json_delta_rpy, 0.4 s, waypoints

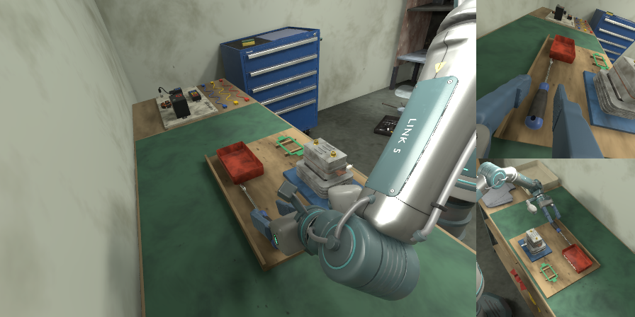R 678 -63 925, -10 -85 -52, -99 12 -2, 43. Base. Camera 862 238 1317, -29 -77 -57, -87 46 -16

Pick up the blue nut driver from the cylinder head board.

{"arm": {"position": {"x": 2.3, "y": 0.8, "z": -5.3}, "rotation": {"roll": -0.8, "pitch": 1.5, "yaw": 0.8}}}
